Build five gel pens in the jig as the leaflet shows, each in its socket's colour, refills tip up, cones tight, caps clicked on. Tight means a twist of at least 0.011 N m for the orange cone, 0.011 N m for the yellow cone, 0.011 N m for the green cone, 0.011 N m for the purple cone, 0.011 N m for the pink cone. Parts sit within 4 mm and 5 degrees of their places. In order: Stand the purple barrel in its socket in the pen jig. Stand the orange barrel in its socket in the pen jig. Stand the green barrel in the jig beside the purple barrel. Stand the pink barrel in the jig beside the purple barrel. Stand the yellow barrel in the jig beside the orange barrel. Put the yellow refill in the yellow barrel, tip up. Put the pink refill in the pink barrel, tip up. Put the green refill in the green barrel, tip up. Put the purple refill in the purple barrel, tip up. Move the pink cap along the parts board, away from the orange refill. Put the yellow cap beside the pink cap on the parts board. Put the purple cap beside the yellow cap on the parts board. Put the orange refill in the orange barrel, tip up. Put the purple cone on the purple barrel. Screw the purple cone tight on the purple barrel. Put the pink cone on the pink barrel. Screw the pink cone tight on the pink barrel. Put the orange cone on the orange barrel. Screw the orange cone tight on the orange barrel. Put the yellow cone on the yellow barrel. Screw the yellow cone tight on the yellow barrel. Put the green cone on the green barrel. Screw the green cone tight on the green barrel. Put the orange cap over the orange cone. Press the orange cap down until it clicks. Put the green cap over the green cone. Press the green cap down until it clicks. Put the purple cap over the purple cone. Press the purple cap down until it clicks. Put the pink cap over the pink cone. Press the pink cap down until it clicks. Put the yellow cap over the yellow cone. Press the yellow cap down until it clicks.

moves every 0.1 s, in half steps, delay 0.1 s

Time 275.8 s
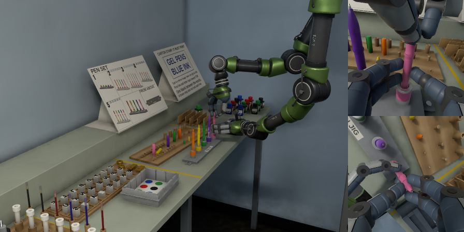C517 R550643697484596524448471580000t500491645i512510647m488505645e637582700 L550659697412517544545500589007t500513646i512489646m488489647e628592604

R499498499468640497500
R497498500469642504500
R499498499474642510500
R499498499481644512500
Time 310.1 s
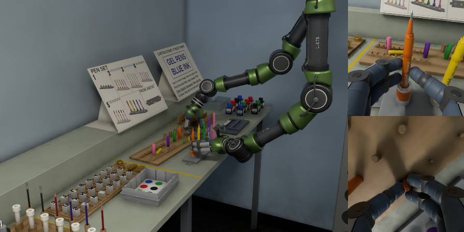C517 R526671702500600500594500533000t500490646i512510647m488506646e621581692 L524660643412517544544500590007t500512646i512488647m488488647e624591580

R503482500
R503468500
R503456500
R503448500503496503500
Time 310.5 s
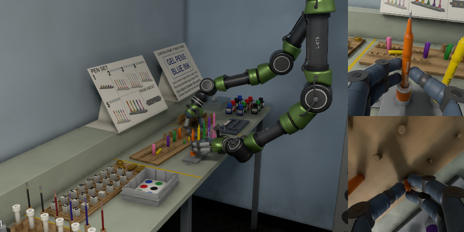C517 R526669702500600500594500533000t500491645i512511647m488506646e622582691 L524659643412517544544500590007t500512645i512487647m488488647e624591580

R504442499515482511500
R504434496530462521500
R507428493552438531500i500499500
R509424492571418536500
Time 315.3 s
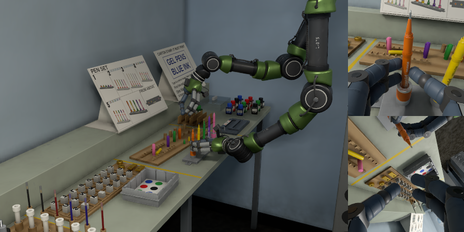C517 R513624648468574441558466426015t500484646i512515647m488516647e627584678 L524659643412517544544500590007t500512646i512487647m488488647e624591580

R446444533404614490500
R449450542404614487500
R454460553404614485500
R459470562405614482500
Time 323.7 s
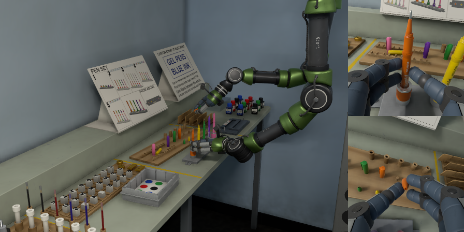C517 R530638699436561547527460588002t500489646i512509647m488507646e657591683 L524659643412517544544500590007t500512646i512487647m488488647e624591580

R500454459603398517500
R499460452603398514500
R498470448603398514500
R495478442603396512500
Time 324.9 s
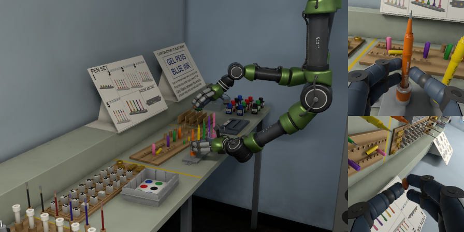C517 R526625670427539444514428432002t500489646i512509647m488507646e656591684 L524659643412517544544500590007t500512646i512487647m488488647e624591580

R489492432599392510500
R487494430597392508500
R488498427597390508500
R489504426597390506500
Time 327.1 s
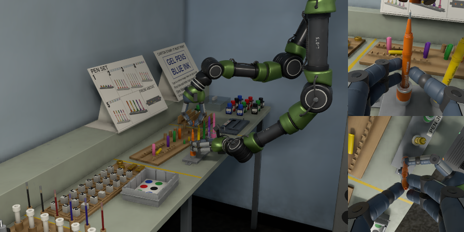C517 R522635642499600500600501510002t500489646i512509647m488507646e623582670 L524659643412517544544500590007t500512646i512487647m488488647e624591580

R499530499i500495498
R501532499 Lt500495499
R503530500500500500500m500499500 Lt500495498
R503524500
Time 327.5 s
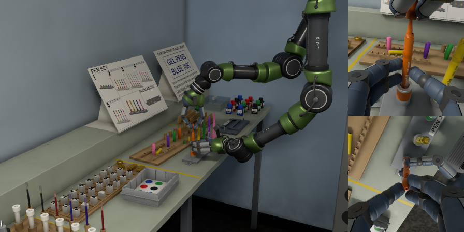C517 R522639642500600500600500510000t500490645i512510647m488506645e622582670 L524660643412517544544500590007t500512646i512488646m488489646e624591580

hold
R501506501500506500500
R500500503500530500500
R497498503500562500500
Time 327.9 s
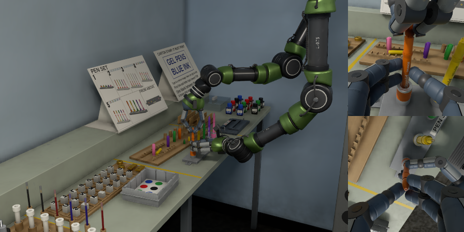C517 R522643642500600500600500509000t500490645i512510647m488505645e622581670 L524660643412517544544500590006t500512646i512488646m488488646e624591580

R497496503500596500500
R496496501500622500500
R494496503500636500500
R496498504499642499500
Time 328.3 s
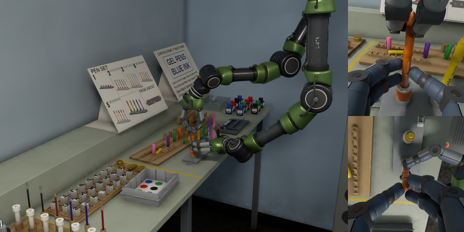C517 R521643643501600499593499463000t500490645i512509647m488505645e618579666 L524660643412517544544500590007t500512646i512488646m488488646e624591580

R497498508494642497500
R498498510490642495500
R502498511486642497500
R505498512483642496500
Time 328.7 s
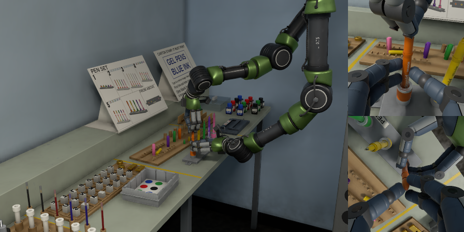C517 R520643643500600495536495407000t500490645i512509647m488505645e605569661 L524660643412517544544500590006t500512646i512488646m488489646e624591580

R508498512482642501500
R511498509481642503500
R512498508484642506500
R513498505487642507500
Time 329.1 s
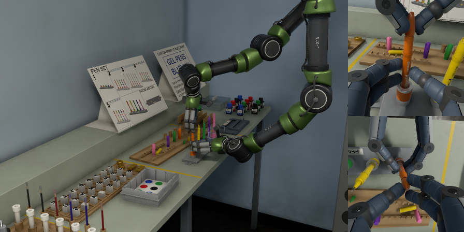C517 R520643645492599488457485411000t500490645i512510647m488505645e596561662 L524660643412517544544500590006t500512646i512488646m488489646e624591580

R513498502491642505500
R513498499496642501500
R511498498499644496500
R509498498498644491500
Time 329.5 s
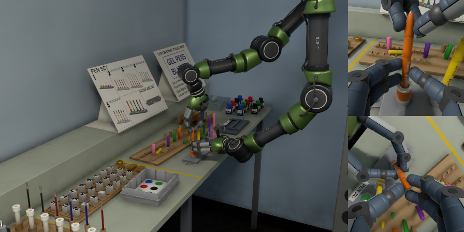C517 R522643645480598494406479472000t500490645i512510647m488505645e597563665 L524660643412517544544500590006t500512646i512488647m488488646e624591580

R507498496495642488500
R506498497492642486500t500502500i500494498
R506496497486642485500
R506496497485642487500
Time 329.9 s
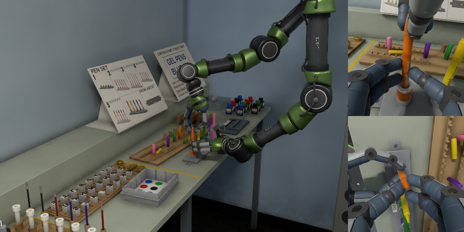C517 R522643644487599508416484551000t500490645i512509647m488505645e597563668 L524660643412517544544500590006t500512646i512488647m488489646e624591580

R506498497483640491500
R504498496482640495500
R503498494486642499500
R503498494489642502500
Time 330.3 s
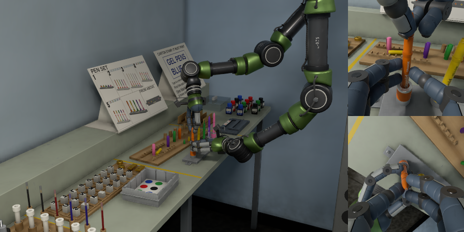C517 R523643644499600505480495598000t500490646i512509647m488505645e604571673 L524660643412517544544500590006t500512646i512488647m488488646e624591580

R502498493494642503500
R500498494497640503500
R499498496497626503500
R499500496498606504500
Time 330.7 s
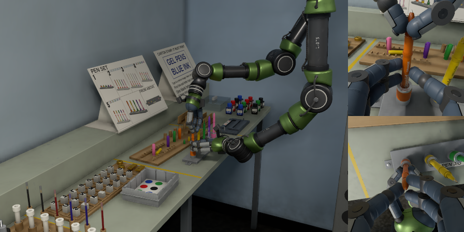C517 R523643643501600501551499586000t500490646i512509647m488505645e617579674 L524659643412517544544500590006t500512646i512488647m488488646e624591580

R499500499498568504500
R501500499500534503500
Lm500502499
hold
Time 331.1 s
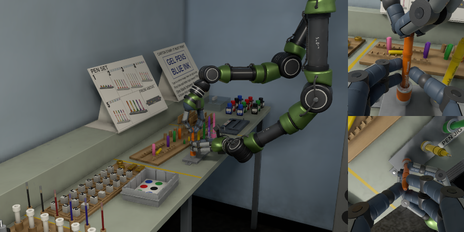C517 R522643642500600499590501544000t500490646i512509647m488505645e622582672 L524660643412517544544500590006t500512646i512488647m488488646e624591580

hold
R503498500
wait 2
R504500502
hold
Rt500504498
hold
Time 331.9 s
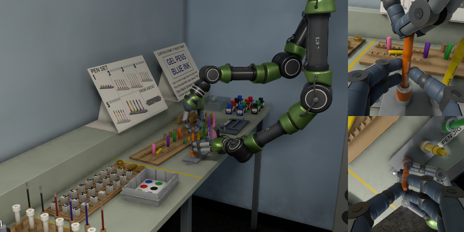C517 R522643642500600500590501543000t500490646i512509647m488505645e622582672 L524660643412517544544500590007t500512646i512488647m488488646e624591580

R503498500
hold
Rt500503499i500496498
Rt500501500i500499500
Rt500499500i500501500m500501500
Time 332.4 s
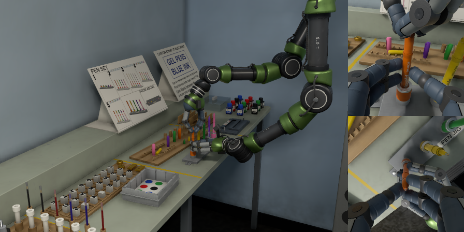C517 R522643642500600500590500543000t500490645i512509647m488505645e622582672 L524660643412517544544500590007t500512646i512488646m488488646e624591580

Rt500498500i500502500m500503500
Rt500496500i500503500m500504500
Rt500496500i500504500m500505500
Rt500494500i500506500m500508501
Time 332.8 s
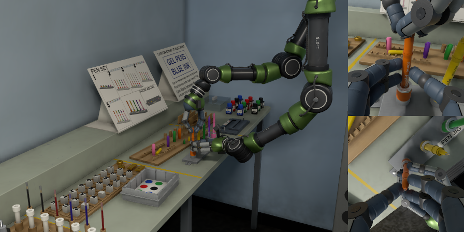C517 R522643642500600500590501543004t500488646i512511647m488507645e622582672 L524660643412517544544500590007t500512646i512488646m488488646e624591580

Rt500496500m500507501
Rm500506501
hold
hold
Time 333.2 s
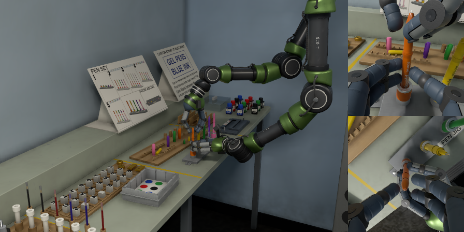C517 R522643642500600500590501543016t500483646i512516647m488514646e622582672 L524660643412517544544500590007t500512646i512488646m488488646e624591580

R501500499501496499500
R501502499501486499500
R501502499501460499500
R503500500501434499500
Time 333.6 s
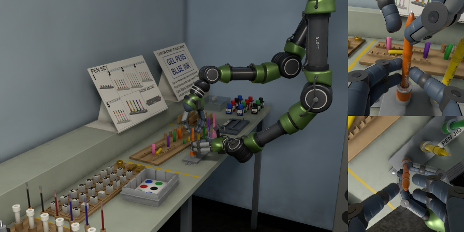C517 R522643642500600500588500547017t500482646i512517647m488516646e621582672 L524660643412517544544500590007t500512646i512488646m488488646e624591580

R504498502501402499500
R506498503503380497500
R506498503504366496500
R504498504507360496500
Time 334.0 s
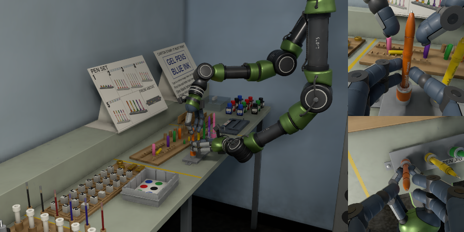C517 R523643643501600503549497587017t500482646i512517647m488516646e617579673 L524659643412517544544500590007t500512646i512488646m488488646e624591580

R504498504511358498500
R504496504513358499500
R504496504513358502500
R504496504513360505500
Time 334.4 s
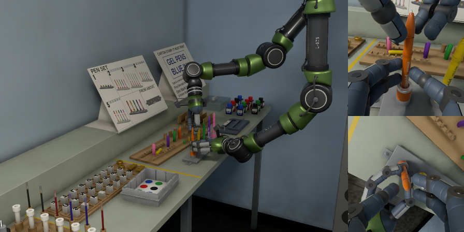C517 R523644644496599510470490595017t500482646i512517647m488516647e605571672 L524660643412517544544500590007t500512646i512488646m488488646e624591580

R504498504511360509500
R503498506508360509500
R501498507505358509500 Lt500495498m500501500
R500498506504358507500
